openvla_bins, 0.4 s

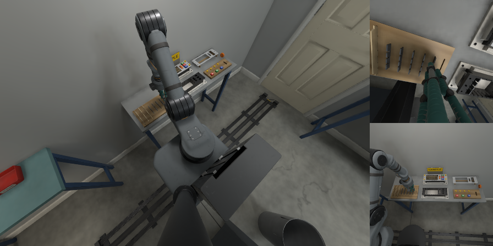R -157 -192 930, 0 43 90, -19 -89 42, 19. Base. Camera 799, 0 -42 -91

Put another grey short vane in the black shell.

128 131 132 128 128 128 39 128 128 128
